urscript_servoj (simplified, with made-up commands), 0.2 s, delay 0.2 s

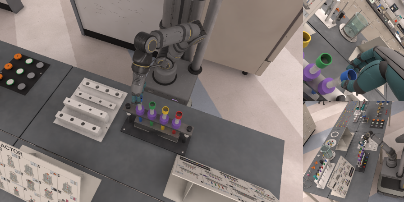R joints 87 -30 55 88 44 76 -28, 447 14 276, 1 2 -100, 100 2 1, 20, tips 13 22 105, 20 54 105, 6 55 105. Torso joints 377. Base. Camera 830 205 990, -47 -17 -86, -38 93 2
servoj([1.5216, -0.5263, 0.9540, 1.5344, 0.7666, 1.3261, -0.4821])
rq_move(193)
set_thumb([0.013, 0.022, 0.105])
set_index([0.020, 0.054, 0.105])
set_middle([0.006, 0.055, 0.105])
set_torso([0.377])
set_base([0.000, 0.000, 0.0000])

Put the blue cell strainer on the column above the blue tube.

servoj([1.5039, -0.5359, 0.9457, 1.5760, 0.7737, 1.3006, -0.4967])
rq_move(240)
set_thumb([0.014, 0.029, 0.103])
set_index([0.019, 0.050, 0.104])
set_middle([0.006, 0.052, 0.104])
